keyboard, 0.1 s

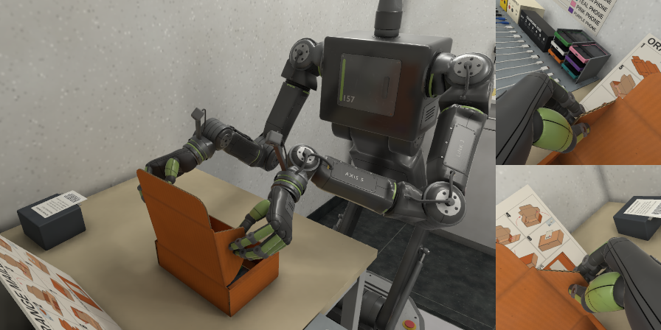R -213 435 722, -11 48 -87, -99 3 15, 0, tips 15 45 123, 21 56 126, 5 58 123, -12 58 121, -27 55 110. L -30 437 559, -83 47 -29, -34 -3 94, 0, tips 16 -39 123, 21 -52 125, 2 -50 125, -12 -48 121, -27 -49 109. Base. Camera 1402, -1 44 90, 100 2 0

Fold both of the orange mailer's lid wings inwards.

R> d1 s1 e1 L> d1
